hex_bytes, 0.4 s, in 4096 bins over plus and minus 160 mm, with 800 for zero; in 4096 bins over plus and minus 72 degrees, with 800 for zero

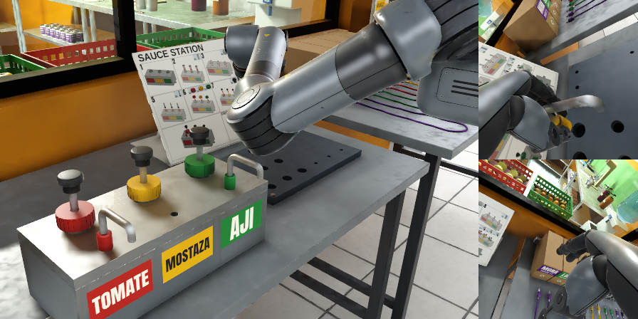R 348 77 1352, 0 100 -1, -49 1 87, 96, tips 17 -13 122, 29 106 123, 6 107 125, -18 107 121. L 60 410 1144, 0 100 1, -30 1 -95, 12, tips 17 -32 123, 25 -61 124, 6 -62 125, -13 -41 58. Base. Camera 543, 1 43 90, 100 -3 0

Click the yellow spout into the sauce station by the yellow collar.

800800800800800800000800800800800800800800800800800800800769C1C5A6800800800FFF80080080080080080080080E7F3800800800800800800
